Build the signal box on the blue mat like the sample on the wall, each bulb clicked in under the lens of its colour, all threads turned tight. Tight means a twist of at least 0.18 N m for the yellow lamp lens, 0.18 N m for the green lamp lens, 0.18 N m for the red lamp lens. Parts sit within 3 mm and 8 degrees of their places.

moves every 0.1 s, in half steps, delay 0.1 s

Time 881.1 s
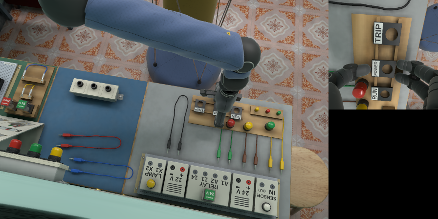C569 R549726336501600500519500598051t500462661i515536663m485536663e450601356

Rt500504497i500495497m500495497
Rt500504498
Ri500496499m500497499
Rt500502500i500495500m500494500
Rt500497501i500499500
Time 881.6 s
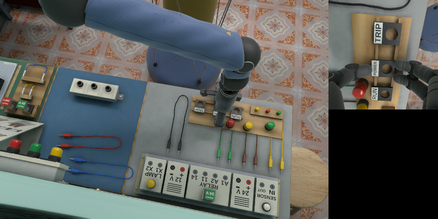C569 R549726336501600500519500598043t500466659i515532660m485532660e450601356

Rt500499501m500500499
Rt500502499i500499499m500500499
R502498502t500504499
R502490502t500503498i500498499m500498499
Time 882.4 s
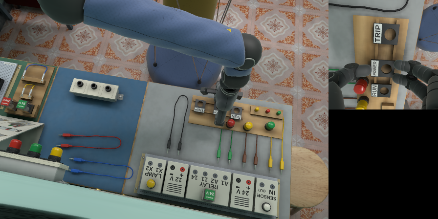C569 R549723337501600500519500598042t500465659i515530660m485530660e450598357

R439446519479500494500e414458533
R417448519475500492500e389464543
R409450519473500492500e380470550
R405456520475500494500e382476554
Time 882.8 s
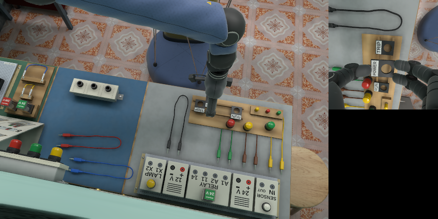C569 R535710340506598484520515597042t500465659i515530660m485530660e427588366

R405464520480500496500e386484555
R403474518486500499500e394490557
R401484518490500501500e400496558
R399490518494502504500
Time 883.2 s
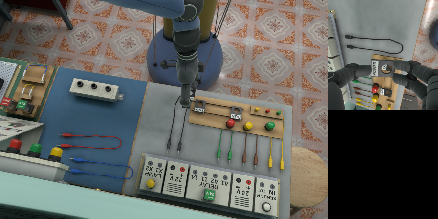C569 R514704343509595470520528594042t500465659i515530660m485530660e404584378

R399496518498502506500
R399498516501502508500
R399500516505500508500e417512561
R399502516511500507500e419512565
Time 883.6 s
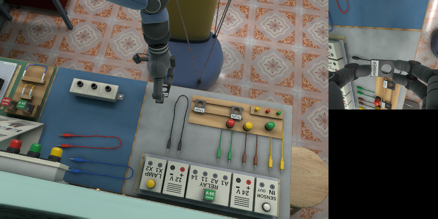C569 R495703346506595468520530593042t500465659i515530660m485530660e390586387

R399506516514502505500e421520566
R401510516518502505500e425526564
R399512514524500504500e437526559
R401514512528500504500e444524553
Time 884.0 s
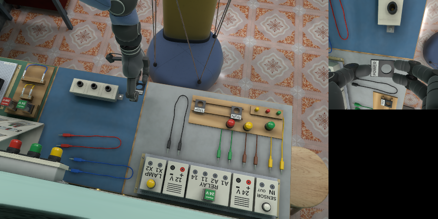C569 R470706350503598479519520596042t500465659i515530660m485530660e370591405

R405516514530500504500e455524542
R417518513524500504500e466524531
R437520509516502503500e474518524
R452522508510502501500
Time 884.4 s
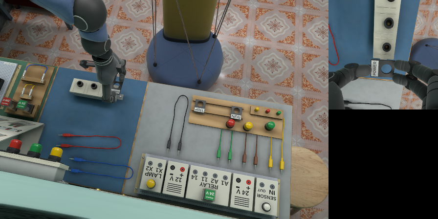C569 R450710353502600498519502598042t500465659i515530660m485530660e362595412

R466520507504500502500
R482512505
hold
hold
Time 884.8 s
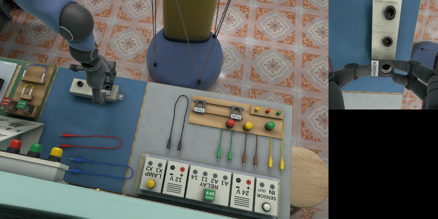C569 R444714354502600501519499598042t500465659i515530660m485530660e360597414

hold
hold
hold
R502504502
R502510502
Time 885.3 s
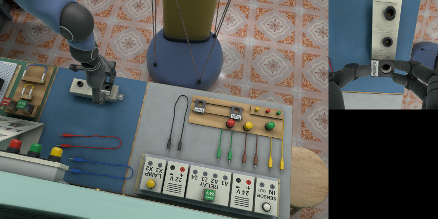C569 R444714354501600501519499598042t500465659i515530660m485530660e360597414

R500508502500502500500
hold
R502498502
hold
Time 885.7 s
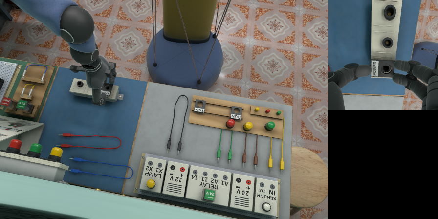C569 R443715354501600501520499598042t500465659i515530660m485530660e360598414

hold
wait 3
R502498500
R502500500
R502504502
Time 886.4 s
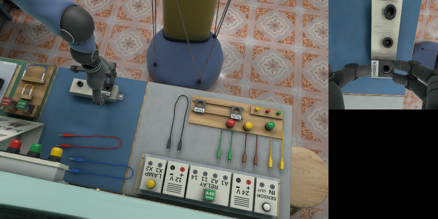C569 R444716353501600501520499598042t500465659i515530660m485530660e360598414

R502504502
R502504502
R502502502
R502504502508500499500
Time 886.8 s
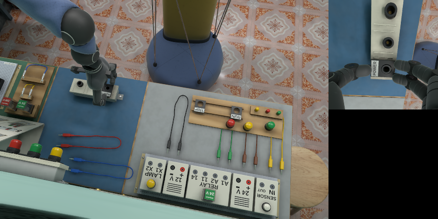C569 R444717354501600501520499598042t500465659i515530660m485530660e360599413

R502506500516500497500
R502504500512500497500
hold
hold
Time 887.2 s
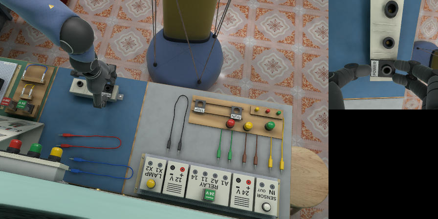C569 R444719353503600509520491598042t500465659i515530660m485530660e361600411

hold
hold
Rt500501500m500498499
Rt500501500i500499500m500499500
Rt500499502i500501500m500501500
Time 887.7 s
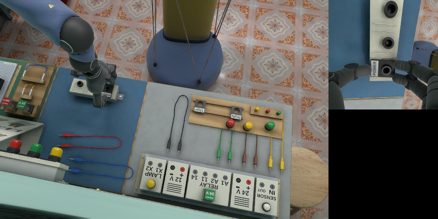C569 R444718354503600508520491598042t500465659i515530660m485530660e361600411

Ri500502500m500502500
hold
Ri500502500m500502500
hold
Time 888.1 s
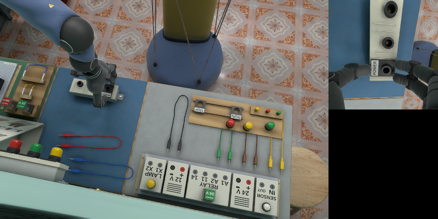C569 R444718354503600508520491598045t500464660i515532660m485532660e361600411

R502496502t500499500
hold
Ri500502500m500502500
Rt500501499i500503501m500503501
Rt500500499
hold
R504490502
R506472502
R518456501492500503500t500498502i500502502m500502502
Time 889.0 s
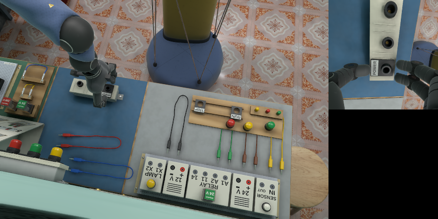C569 R444717354503600508520491598049t500464659i515535661m485535661e361599411

R542454499480500504500e504474506
R566458499470500502500t500499502i500501502m500501502e508474501
R580466498466500503500e515480489
R588472497464500501500e526482476
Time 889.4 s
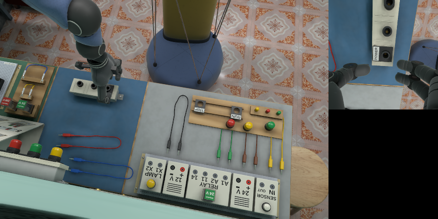C569 R451709353501600496520504598052t500462661i515537663m485537663e363594411

R598480496466498501500e543480456
R606484494472498498500e558480441
R610494491482500497500e569484430
R610500491490500495500e573492430
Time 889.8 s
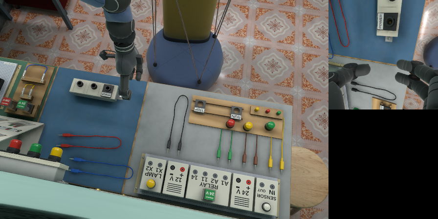C569 R474705351501596471520529594052t500462662i515536663m485536663e379587397

R612506491495498492500e575498434
R608506491499498492500
R608508491502498494500
R609508489501498492500e578510442
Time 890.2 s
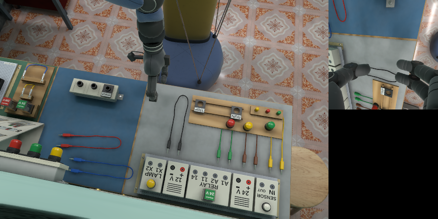C569 R495706349504595468520530593052t500462662i515536663m485536663e392586386

R609508489499498492500e576510446
R608506491499498492500e576510452
R606508492500498494500
R596508492500498494500
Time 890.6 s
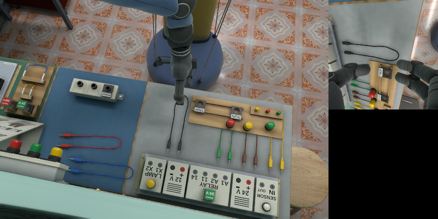C569 R518708346509595469521529593052t500462662i515536663m485536663e412586373

R574504494500498494500
R548500496
R522500498
hold
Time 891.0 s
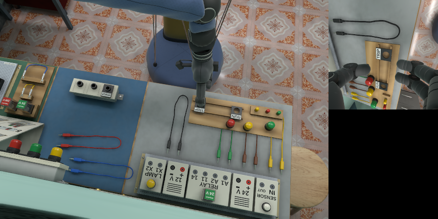C569 R534710345512594469521528594052t500462662i515536663m485536663e425589366

R502498502
hold
hold
R500514498512500503500
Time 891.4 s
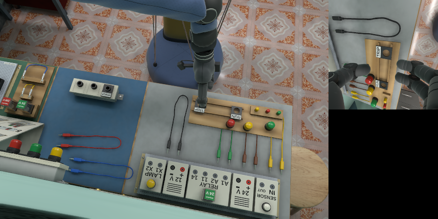C569 R535710345512594469521528594052t500462662i515536663m485536663e425589366

R495530490525500508500e511520489
R493542485531500514500
R495542484531500514500
R497542486529500512500
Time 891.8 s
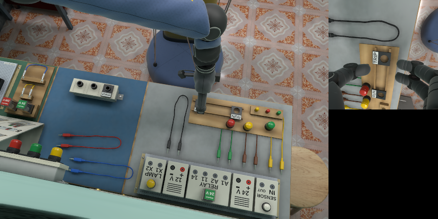C569 R533717343506599486519513597052t500462662i515536663m485536663e428592364

R495538486523500508500
R495532490512502505500
R500526496
R502514500
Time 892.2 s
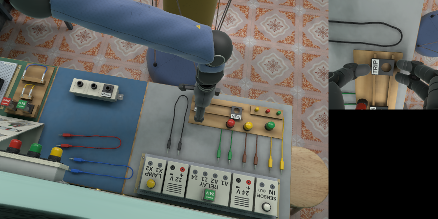C569 R532725340501600500520499598052t500462662i515536663m485536663e433599360

hold
hold
hold
Rt500506497i500495497m500495497
hold
